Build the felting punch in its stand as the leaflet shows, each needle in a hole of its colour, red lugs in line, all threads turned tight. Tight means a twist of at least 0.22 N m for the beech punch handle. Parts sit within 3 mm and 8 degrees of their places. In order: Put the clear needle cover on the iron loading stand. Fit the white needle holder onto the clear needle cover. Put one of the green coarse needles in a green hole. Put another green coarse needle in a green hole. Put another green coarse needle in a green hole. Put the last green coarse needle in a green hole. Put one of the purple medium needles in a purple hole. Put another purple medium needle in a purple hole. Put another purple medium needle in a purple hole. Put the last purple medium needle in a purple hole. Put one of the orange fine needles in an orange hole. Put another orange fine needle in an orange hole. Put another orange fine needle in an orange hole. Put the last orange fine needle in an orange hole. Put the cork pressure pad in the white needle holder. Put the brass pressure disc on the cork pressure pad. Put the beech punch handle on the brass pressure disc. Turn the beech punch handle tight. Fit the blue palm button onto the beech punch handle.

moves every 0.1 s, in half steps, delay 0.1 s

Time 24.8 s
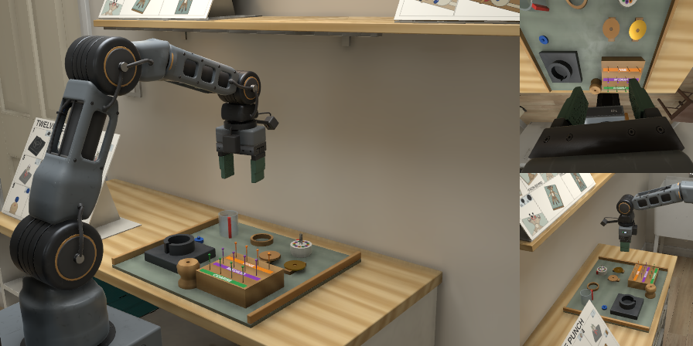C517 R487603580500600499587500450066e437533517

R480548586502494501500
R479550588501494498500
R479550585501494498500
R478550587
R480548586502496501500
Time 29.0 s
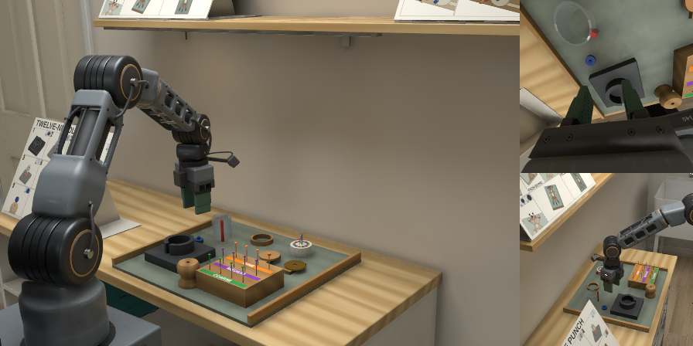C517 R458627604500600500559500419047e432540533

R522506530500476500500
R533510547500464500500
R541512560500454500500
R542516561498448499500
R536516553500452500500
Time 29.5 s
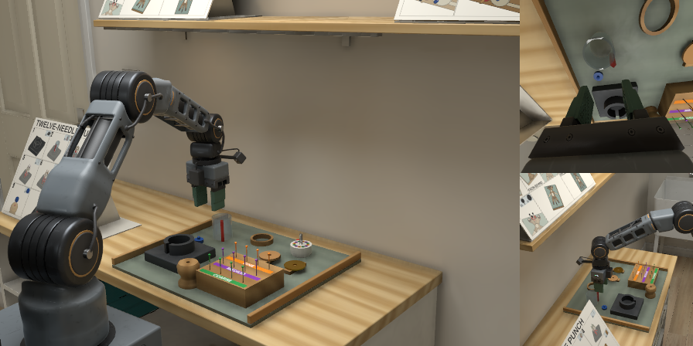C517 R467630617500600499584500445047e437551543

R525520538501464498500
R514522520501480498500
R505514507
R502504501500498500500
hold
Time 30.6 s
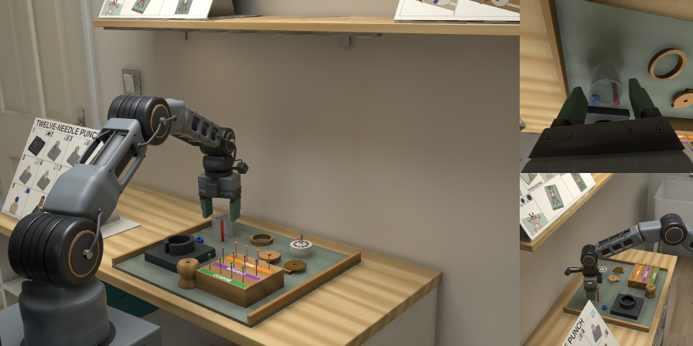C517 R471642623500600500592500461066e441562550

R500510500
hold
hold
hold
R500500500500500500495
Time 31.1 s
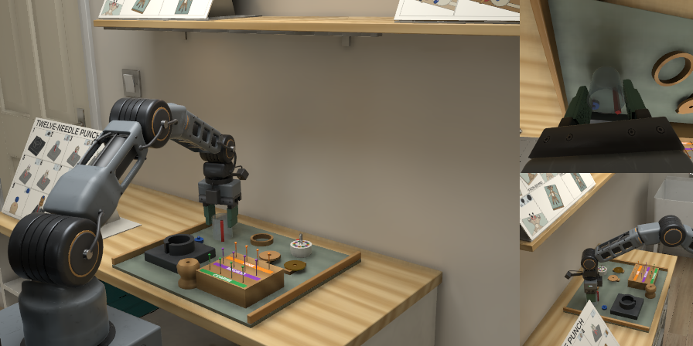C517 R471644623500600500592500461050e441563551

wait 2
R500480497
R495460490500504500500
R479450469500522500500
R461452447500538500500
R453456435500546500500
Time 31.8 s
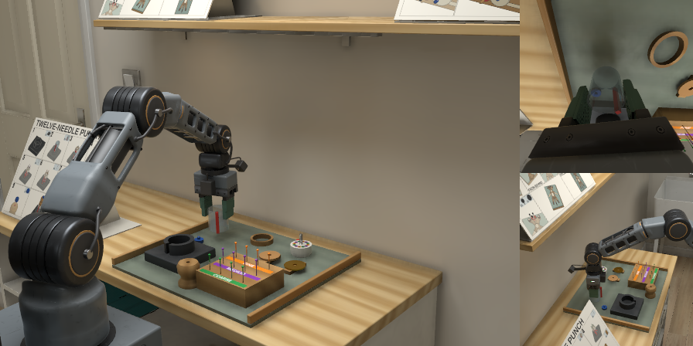C517 R467635617500600500585500448050e438552544

R450460430500550500500
R448466428502550501500
R448472428500546503500
R450482430499544502500
R453496435499540502500
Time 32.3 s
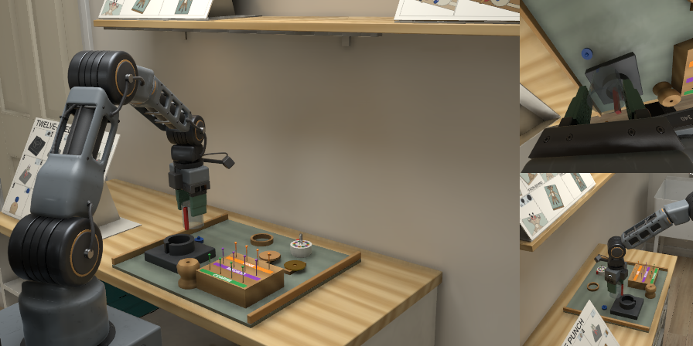C517 R453627597500600501554500416050e429535527

R467510453499532502500
R483518474499524502500
R492514491500514500500
hold
hold
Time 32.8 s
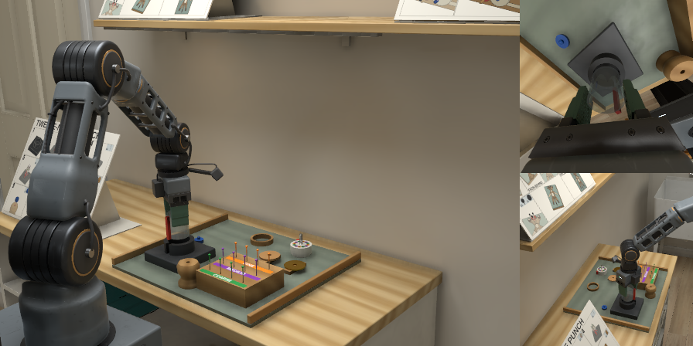C517 R448629590500600500537500407050e426532523

hold
R502500501499500502500
R502504501495500503500
R504508501493500505500
R504510501493498505500
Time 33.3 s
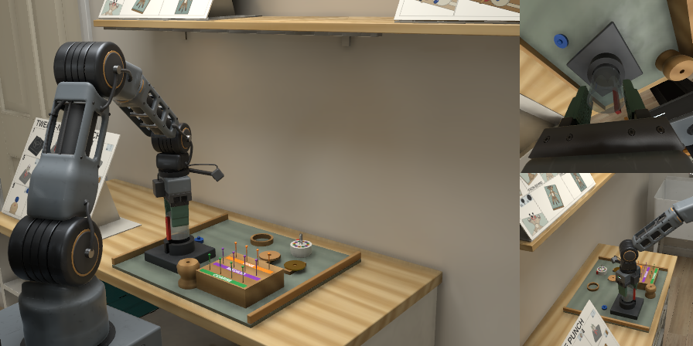C517 R449630590498600497537498407050e427534525

R503510500495498503500
R502510501
R502510501
R500510500
R498510499504500498500
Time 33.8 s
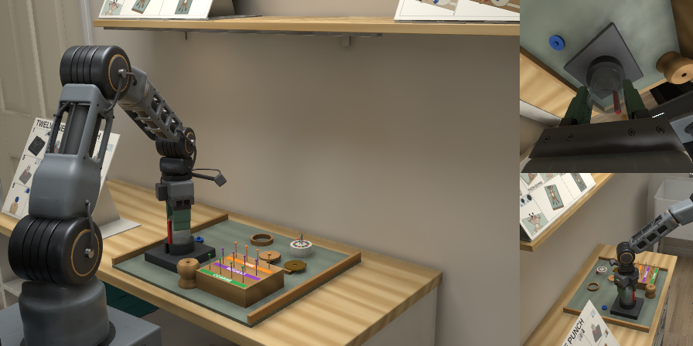C517 R449633590497600495537497407050e428535527

R498510499505500497500
R498508499505500494500
R498508499505500494500
R498510499
R498512499
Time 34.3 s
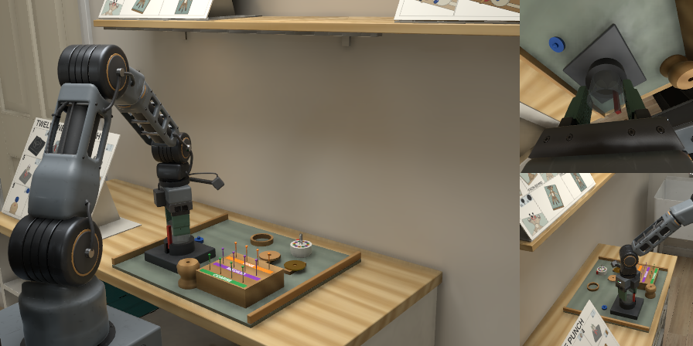C517 R448636590500600500537499407050e427535526

R500512500
R500510500
hold
R500502500
hold
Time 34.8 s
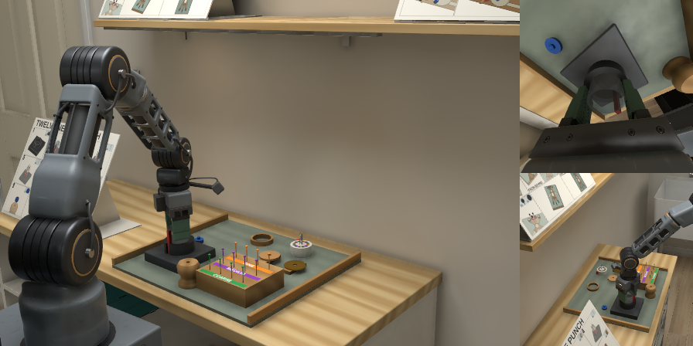C517 R448638590500600499537499407050e428535527

hold
R500500500500500500514
R500502500
hold
hold
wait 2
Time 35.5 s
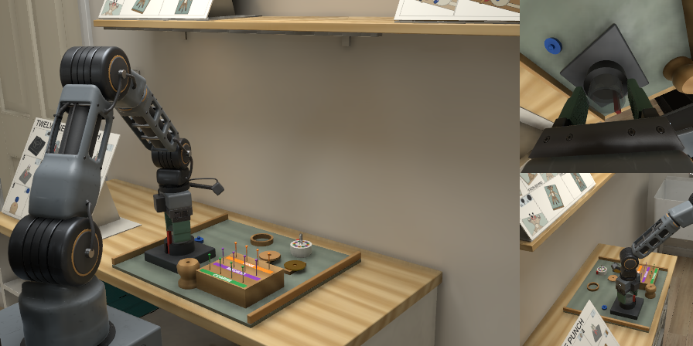C517 R448638590500600499537499407064e428535528

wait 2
R501476498
R503448500
R510422501
R521412500500502500460
R552430501500508500460
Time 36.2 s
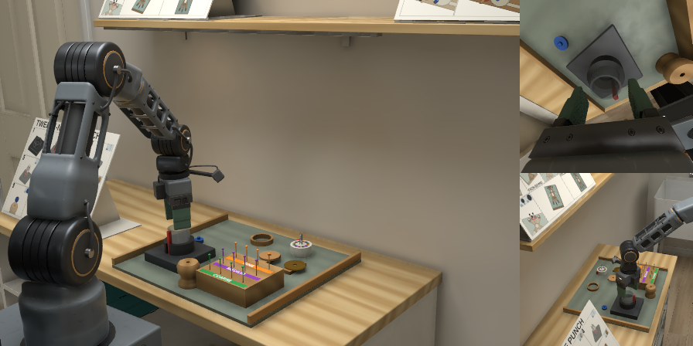C517 R450626590500600500537500407064e426531521

R582458503500514500460
R601486503500516500500
R604502503500516500500
R602514501500514500466
R602524501500514500500
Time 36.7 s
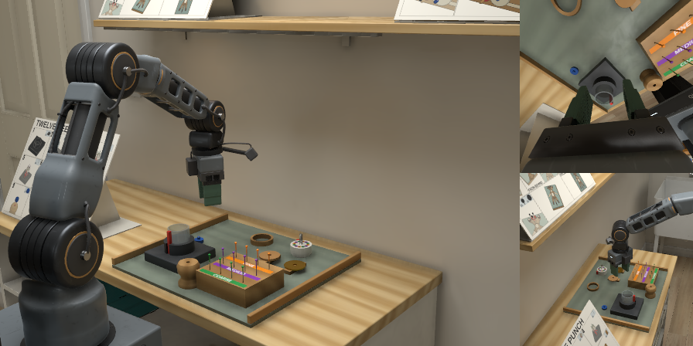C517 R474618591500600500525500403041e437536524

R602530501500514500500
R601532503501512498500
R600534504500512497500
R598534503500512497500
R599536502500512500500
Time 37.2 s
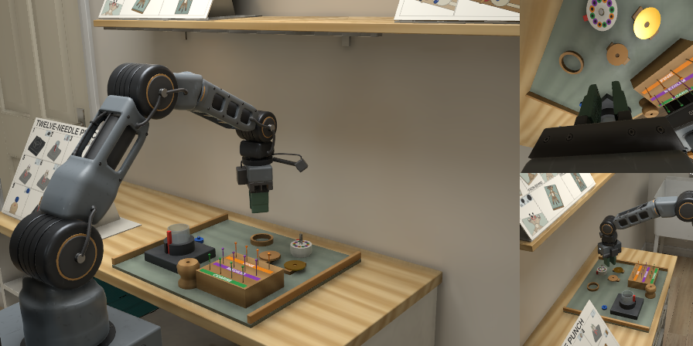C517 R501626592500600500513500401020e452548531

R594534502500514500500
R567536502501514498500
R538534502501512498500
R514520502
hold
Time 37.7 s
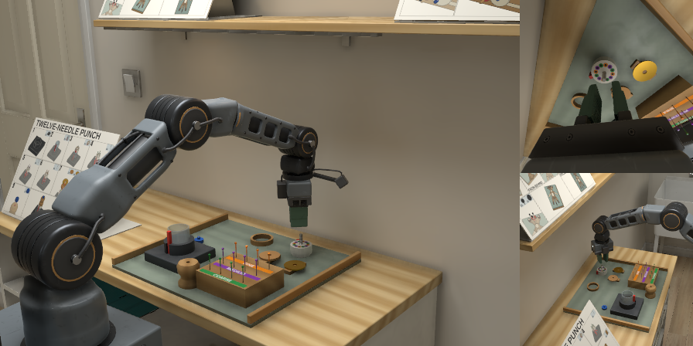C517 R520635592499600500501500400020e462561535

R499500502
hold
R500504500
R502522501
R500542503
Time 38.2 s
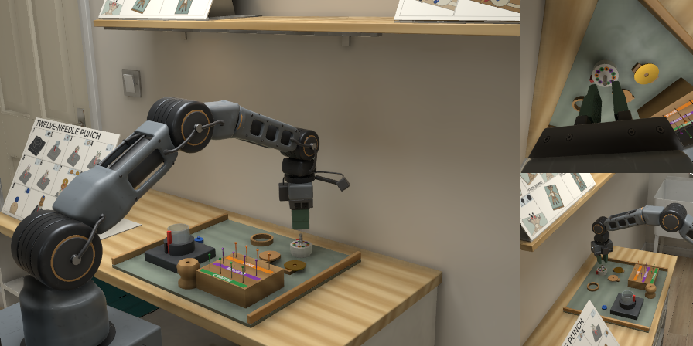C517 R520636592500600500501500400020e463562535

R500548503
R499544502500500500480
R500528500
R500512500
hold
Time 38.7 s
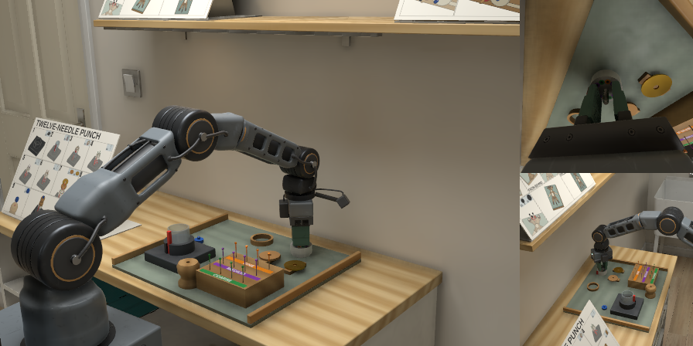C517 R520646593500600500501500400020e464566537

hold
hold
hold
hold
hold
R496478499
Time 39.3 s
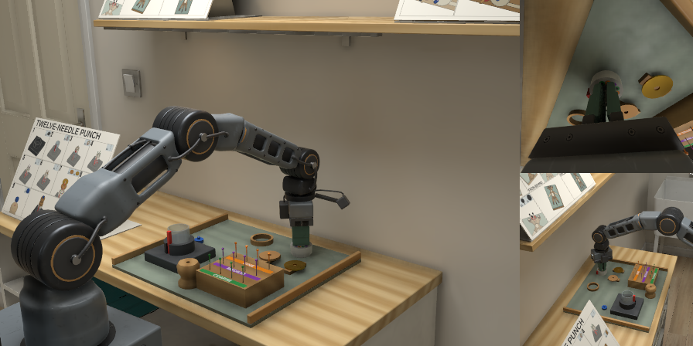C517 R520646593500600500501500400007e464566537

R487456499500496500500
R464452498500470500500
R443462498500444500500
R429466499498434499500
R422466498498430499500
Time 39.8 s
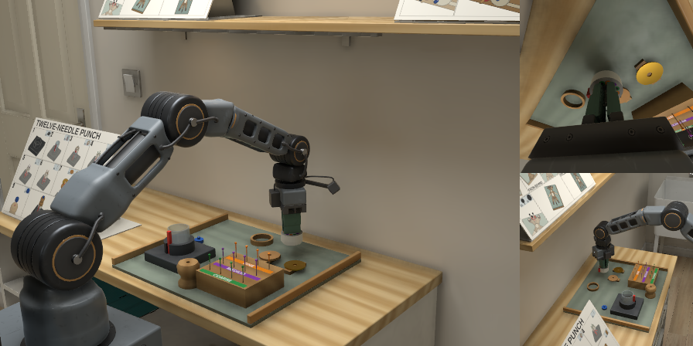C517 R510637592500600500529500404007e456553534

R422468495499430502500
R423468497499432502500
R422468498499430502500
R422468498500430500500
R422470498500432500500
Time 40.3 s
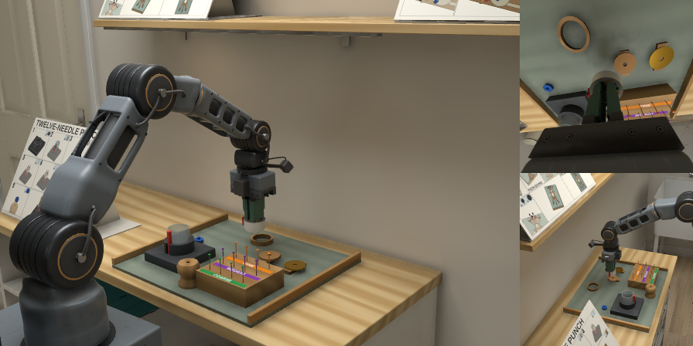C517 R489628591500600500583500444007e443541528

R420470497499432502500
R418476497499430502500
R413482499500428500500
R409490498498430499500
R408496496498432499500
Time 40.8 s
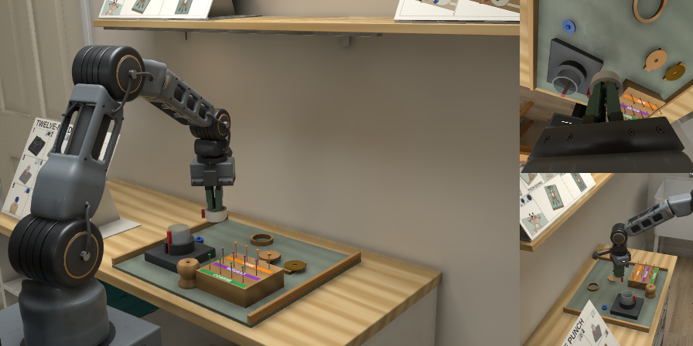C517 R466622591500600500600500507007e431533522

R418502497499436502500
R438506499499442502500
R463512500500454500500
R483516501500468500500
R494512500499484502500
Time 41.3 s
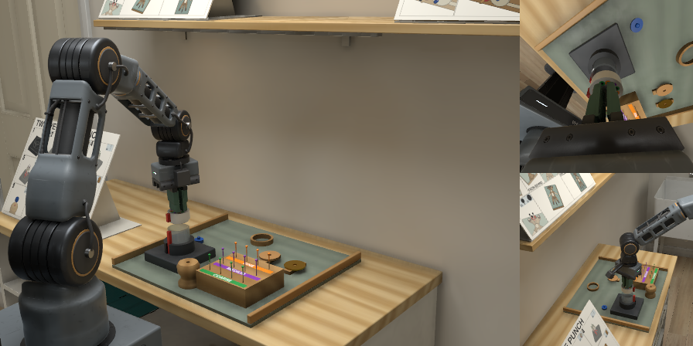C517 R449623590501600500582499557007e425531521

R500504500
hold
hold
R500500500500498500500
R500504500502494501500
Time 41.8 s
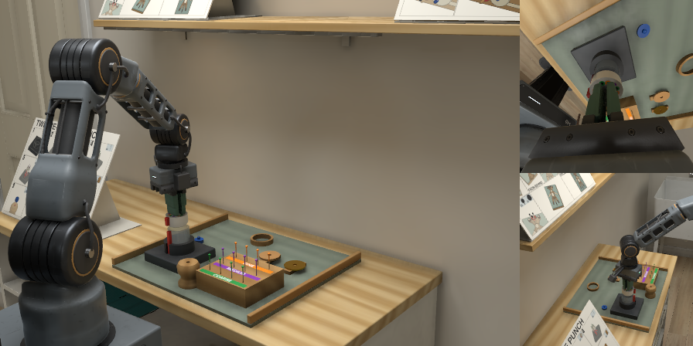C517 R448624590500600499580500561007e426532521

R501508498502492501500
R503510500
R500508500500498500500
R500506500
R500506500
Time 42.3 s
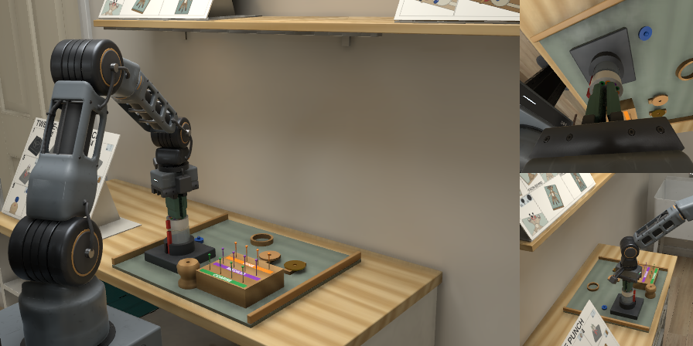C517 R448627590499600500577500564007e426532522

hold
R500502500
hold
hold
R500504500
R500508500
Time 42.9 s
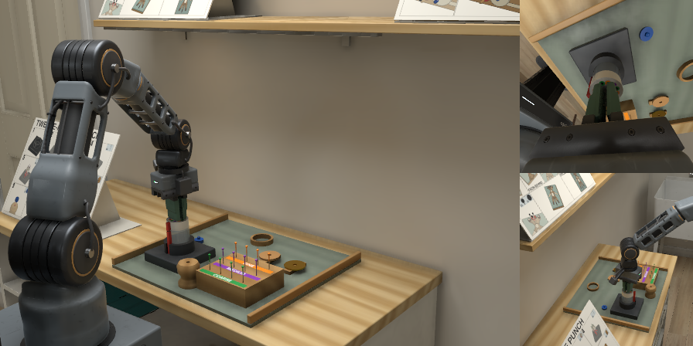C517 R448628590499600500577500564007e426532522

R498512499
R498516499
R498520499
R500524500
R498526499
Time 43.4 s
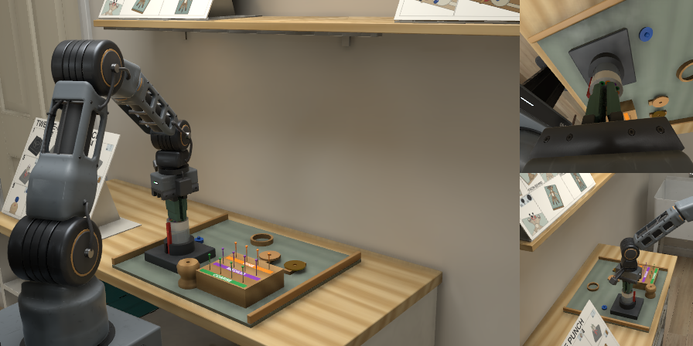C517 R449628590500600501577500564007e426532523

hold
hold
R498532499
R498536499
R498536499
hold
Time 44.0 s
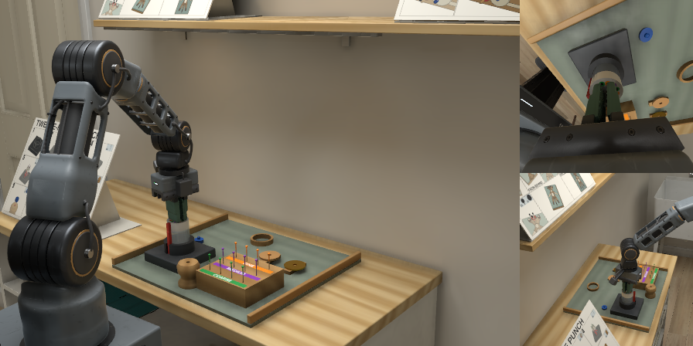C517 R449628590499600501577500564007e426532523

hold
R498524499
R498514499
R498506499
R498500499498500499510
R500498497
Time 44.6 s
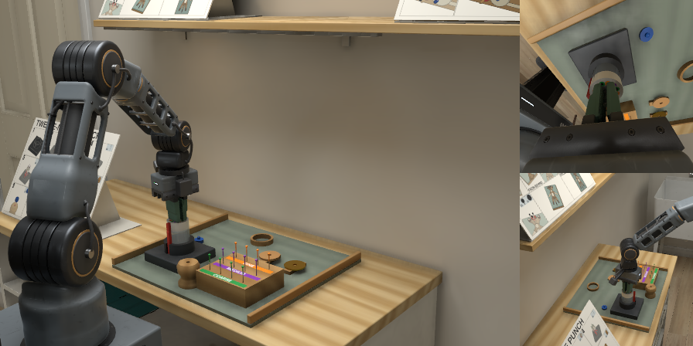C517 R448628590500600500577500564007e426533522

R500496497
hold
hold
hold
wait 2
R500476500
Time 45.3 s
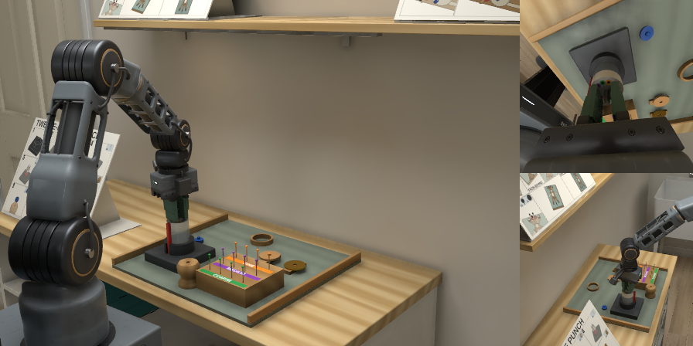C517 R448628590500600500577500564017e426532522

R503454497500504500500
R511454475500524500500
R522472450500548500500
R530488436500564500500
R532496430500570500500
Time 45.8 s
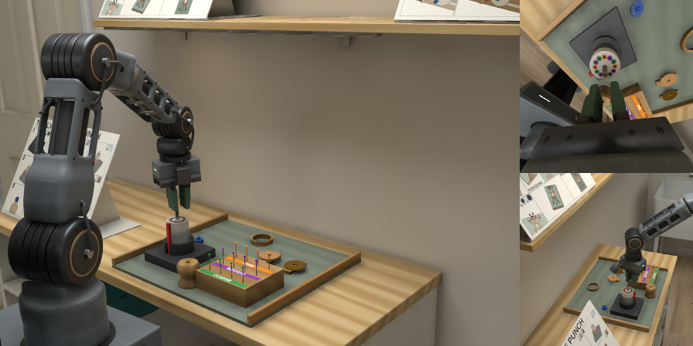C517 R453619581500600500593500536017e425528512

R532500427500572500500
R532504427500572500500
R533514425500570500500
R534524424500568500500
R534536424500564500500
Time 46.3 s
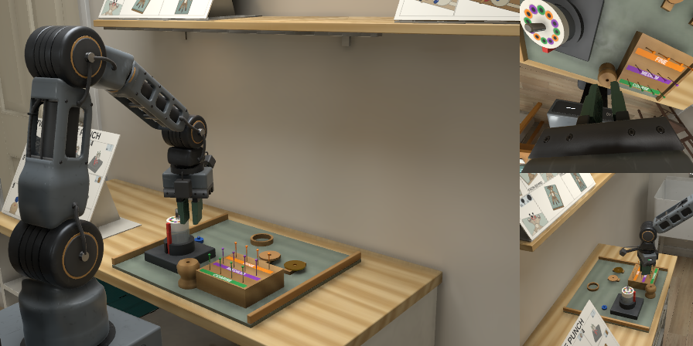C517 R462622560500600501595500470017e423525501

R531544428500562500500
R521540452499550502500
R510530479497536500500
R502516494498520499500
hold
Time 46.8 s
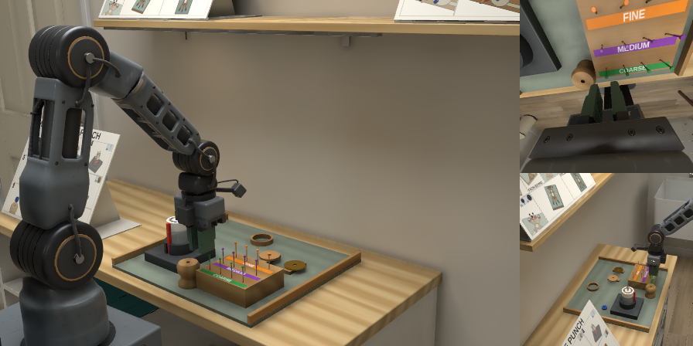C517 R467631549500600500575500434017e425525500

R500500500
hold
R502502501
R501510498
R503518500
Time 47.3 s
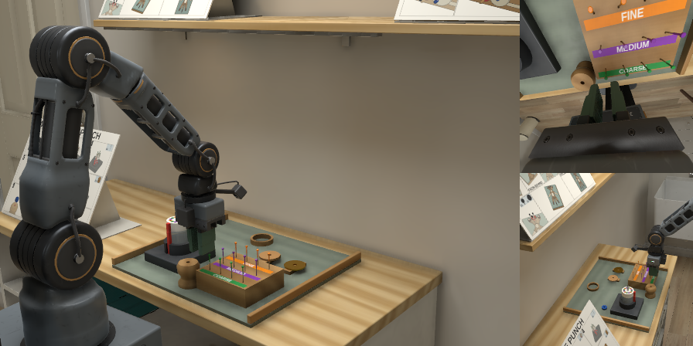C517 R467631549500600500575500434017e426525501

R504520501
R503518500500500500483
R501512498
R501506498
hold
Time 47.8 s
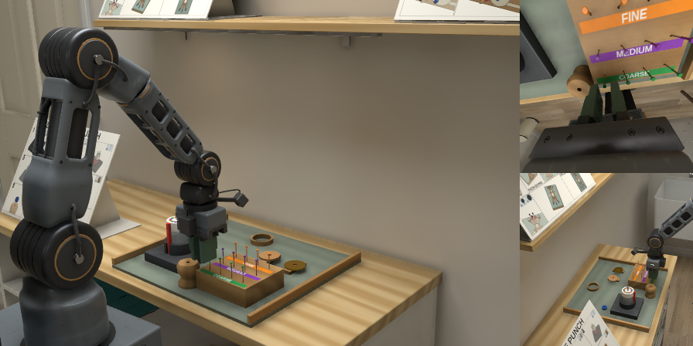C517 R467635549500600500575500434017e428526503

hold
hold
hold
hold
hold
R500476500
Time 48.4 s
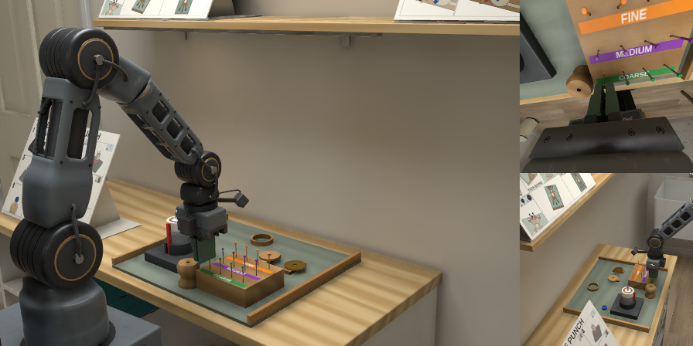C517 R467635549500600500575500434004e428526503

R500448500
R499424502
R496408507
R483412525
R468424546
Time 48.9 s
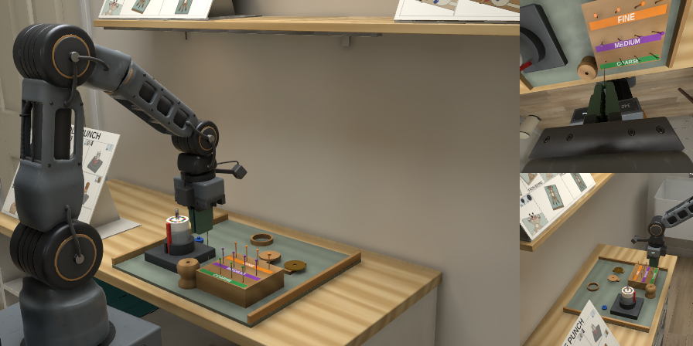C517 R466615551500600500575500434004e419524494

R455452567
R447474582
R444486586
R444488586
R445490582
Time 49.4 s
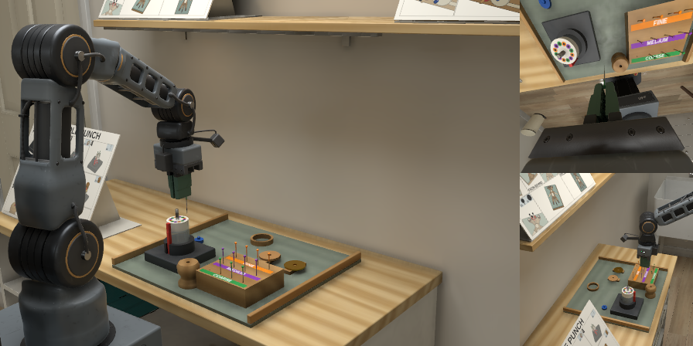C517 R452606572501600499575499434004e420525501

R449494577502500501500
R465510552
R482524527
R495520509
R499508502
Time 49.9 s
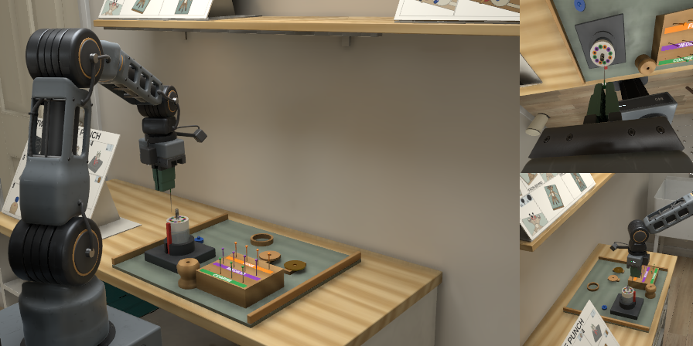C517 R444608584500600500575500434004e421527509

hold
hold
R500502500
R500506500
R501508498
R501510498
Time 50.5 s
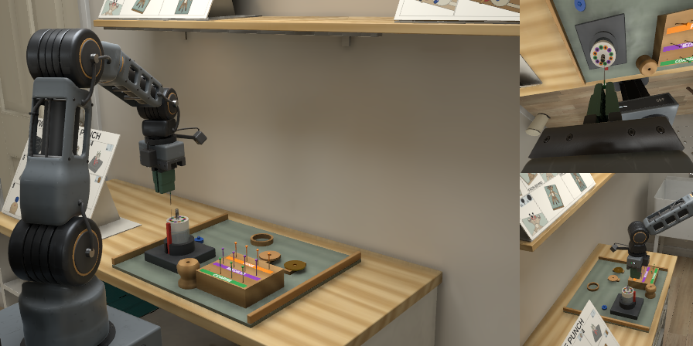C517 R444610584500600500575500434004e421527510

R501510498
R502506501
hold
R500500500
hold
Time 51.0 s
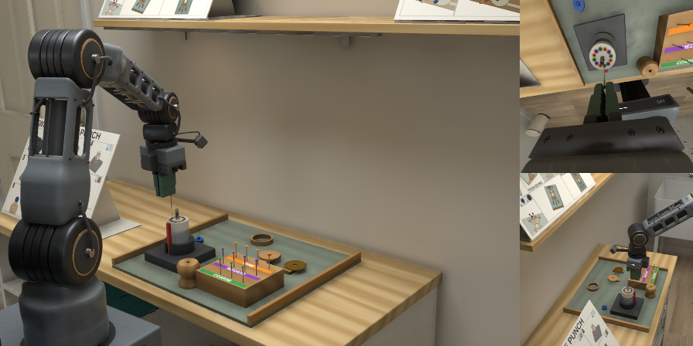C517 R444611584500600500575500434004e421527510

R500502500
R500518500
R498538499
R497554500
R499562502
R500556500
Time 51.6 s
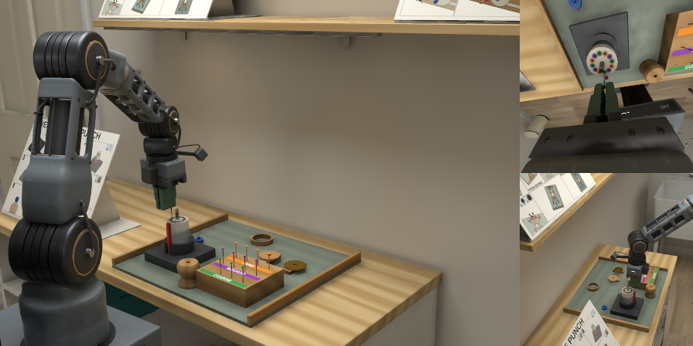C517 R444622584500600500575500434004e423529515

R500540500500500500512
R498522499
R500508500
R500502500
hold
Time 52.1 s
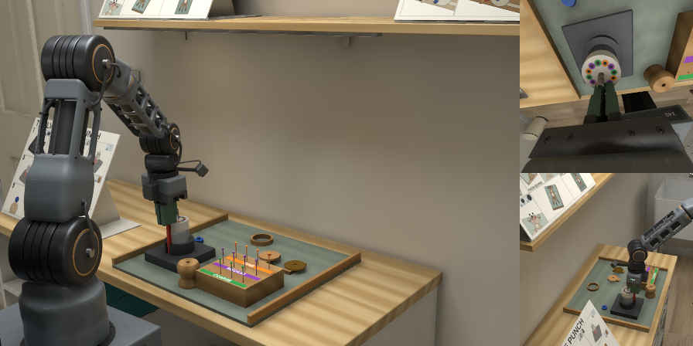C517 R444628584500600500575500434010e424530518

hold
hold
hold
hold
hold
R500478500
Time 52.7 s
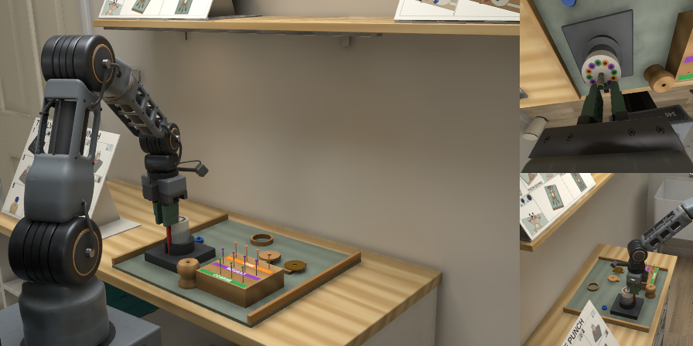C517 R443628584500600500575500434016e424530518

R504458495
R524456476
R545468454
R560482441
R565494435
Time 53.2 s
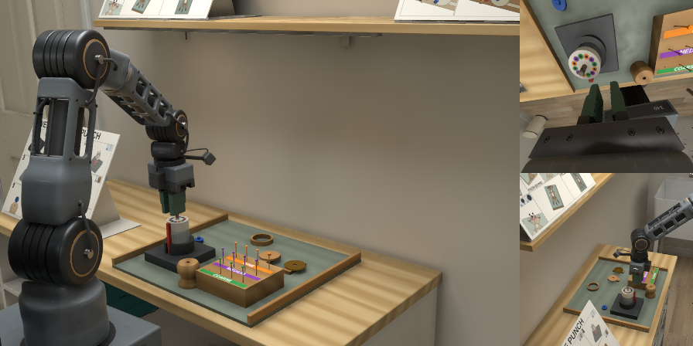C517 R452619575500600500575500434016e423527508

R568502432
R569506430
R566512430
R565518435
R561528439
